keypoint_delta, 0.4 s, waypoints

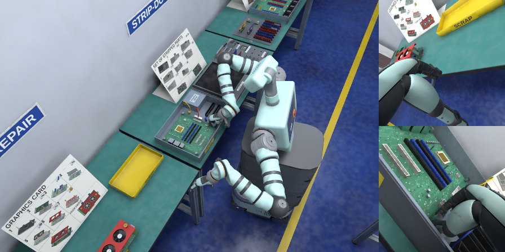R 57 1483 1090, 0 100 0, -94 0 33, 1, tips 13 29 104, 13 50 105, 6 37 59. L -22 1399 651, 0 100 0, 98 0 18, 81, tips 13 10 103, 18 -89 104, 3 -90 105. Base. Camera 1511, -5 80 59, 100 6 0

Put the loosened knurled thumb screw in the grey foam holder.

R500500501497500512505501488t500508498i501492498m500500496 L500500501500499499500499499 B500500500
